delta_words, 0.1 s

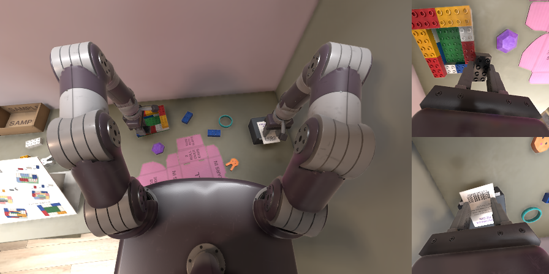R 289 746 399, 0 100 0, -100 0 -6, 46. L -288 759 426, 0 100 0, 5 0 -100, 32. Base. Head 0 63. Camera 848, 0 89 45, 100 0 0

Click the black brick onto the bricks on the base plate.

R right 0 tipaway 0 L right 25 down 4 away 27 ccw 9 close 31 B500500500
